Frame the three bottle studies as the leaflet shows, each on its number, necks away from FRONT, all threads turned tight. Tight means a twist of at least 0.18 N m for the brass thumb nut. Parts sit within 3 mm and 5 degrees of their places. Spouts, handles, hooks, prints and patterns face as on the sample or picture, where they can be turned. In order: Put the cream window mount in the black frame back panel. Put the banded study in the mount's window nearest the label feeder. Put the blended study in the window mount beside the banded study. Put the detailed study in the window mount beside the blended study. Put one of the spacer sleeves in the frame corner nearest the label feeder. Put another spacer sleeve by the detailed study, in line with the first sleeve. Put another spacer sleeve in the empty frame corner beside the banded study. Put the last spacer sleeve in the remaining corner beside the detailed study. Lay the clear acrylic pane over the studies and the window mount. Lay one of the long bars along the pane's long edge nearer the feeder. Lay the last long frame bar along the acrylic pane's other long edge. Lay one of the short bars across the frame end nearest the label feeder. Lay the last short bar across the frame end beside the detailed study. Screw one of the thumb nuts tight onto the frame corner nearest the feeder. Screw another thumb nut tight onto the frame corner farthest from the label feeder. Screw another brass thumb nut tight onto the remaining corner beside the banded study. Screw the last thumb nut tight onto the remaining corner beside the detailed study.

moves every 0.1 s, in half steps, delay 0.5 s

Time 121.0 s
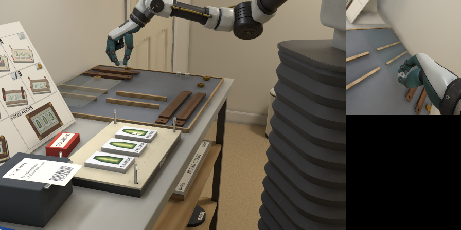C521 R460580584500600500403500476009t514533625i525556626m506557625r490543556l478542551e563546592

R510496381498462499500
R510498381500462500500
R511496379500462500500
R511496379500464500500
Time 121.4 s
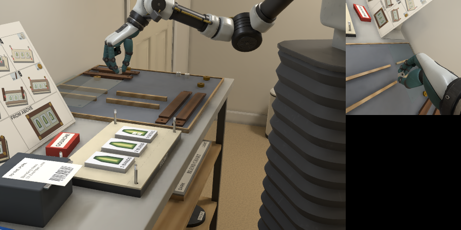C521 R462581563500600500411500455008t514533624i525556626m506557625r490543556l478542551e559554579

R509496382498464499500
R510496381498462499500
R510496388500464500500
R510496397500468500500
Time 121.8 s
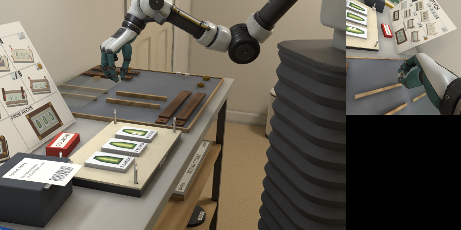C521 R463581540500600500425500434008t514533624i525556626m506557625r490543556l478542551e554559562

R507496421500476500500
R505496445500482500500
R505496473
R503496490
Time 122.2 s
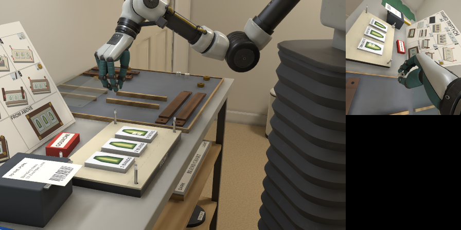C521 R465580517500600500444500417008t514533624i525556626m506557625r490543556l478542551e550560542

hold
hold
hold
hold
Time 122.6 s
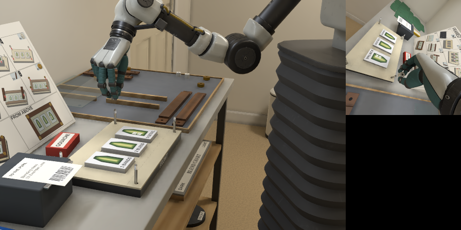C521 R466580505500600500455500410008t514533624i525556626m506557625r490543556l478542551e548558532

hold
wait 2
R501498498
hold
R501498498
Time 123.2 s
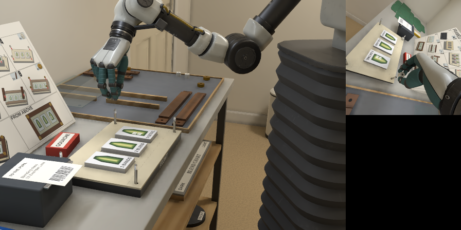C521 R466580505501600500455500411008t514533624i525556626m506557625r490543556l478542551e548558532

hold
hold
R503510499497500501500i498493498
R504522500
R504528500497498501500
R503522499
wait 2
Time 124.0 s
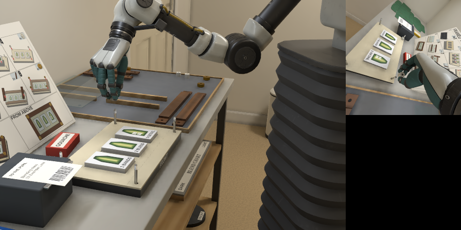C521 R465581505500600499455499411009t514533624i525556626m506557625r490543556l478542551e548558533

hold
hold
R503498499
hold
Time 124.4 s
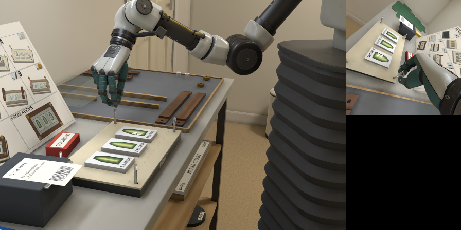C521 R466586505500600498456498410009t514533624i525556626m506557625r490543556l478542551e550559534

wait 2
R504502498
R504508498
R504512498501502498500
R501512498
R501512498
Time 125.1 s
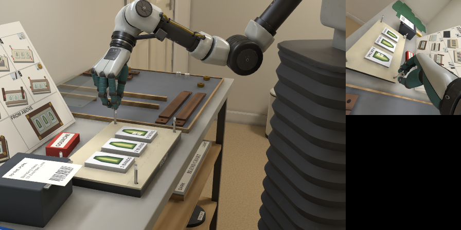C521 R466587505500600498456498410009t514533624i525556626m506557625r490543556l478542551e550559534

R501510498498500499500
R503506499
hold
hold
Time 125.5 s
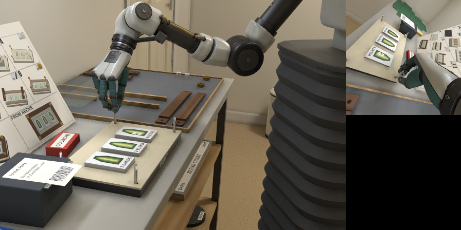C521 R466589505501600498455499411009t514533624i525556626m506557625r490543556l478542551e550560534

hold
hold
hold
hold
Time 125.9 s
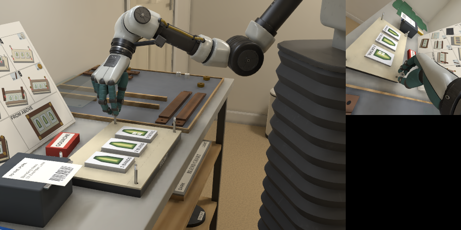C521 R466591505502600497455498411009t514533624i525556626m506557625r490543556l478542551e550560534

R502508497
R504522498t503510498i498492497m501497499
R504530498
R503526499
R503514499
R503504499
Rt502511496
hold
